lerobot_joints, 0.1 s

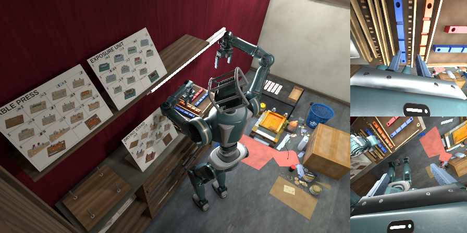R joints 163 35 -130 84 -38 108 -143, 372 -238 498, 0 0 -100, 0 -100 0, 110. L joints 84 10 -85 80 -95 93 77, 475 -13 127, -2 0 -100, 12 -99 0, 38. Torso joints 426. Base. Camera -587 784 1430, 57 -36 -74, -54 -84 -1
{"right_j1.pos": 162.8, "right_j2.pos": 35.2, "right_j3.pos": -129.8, "right_j4.pos": 84.2, "right_j5.pos": -37.7, "right_j6.pos": 108.1, "right_j7.pos": -143.4, "right_grip.pos": 100, "left_j1.pos": 84.3, "left_j2.pos": 9.6, "left_j3.pos": -85.0, "left_j4.pos": 80.3, "left_j5.pos": -95.5, "left_j6.pos": 93.4, "left_j7.pos": 77.3, "left_grip.pos": 35, "t1.pos": 425.6, "forward.pos": 0.0, "left.pos": 0.0, "turn_left.pos": 0.0}

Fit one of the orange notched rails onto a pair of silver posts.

{"right_j1.pos": 162.8, "right_j2.pos": 35.2, "right_j3.pos": -129.8, "right_j4.pos": 84.2, "right_j5.pos": -37.6, "right_j6.pos": 108.1, "right_j7.pos": -143.3, "right_grip.pos": 100, "left_j1.pos": 83.9, "left_j2.pos": 1.4, "left_j3.pos": -85.6, "left_j4.pos": 66.7, "left_j5.pos": -97.2, "left_j6.pos": 91.6, "left_j7.pos": 83.0, "left_grip.pos": 35, "t1.pos": 425.6, "forward.pos": 0.0, "left.pos": 0.0, "turn_left.pos": 0.0}
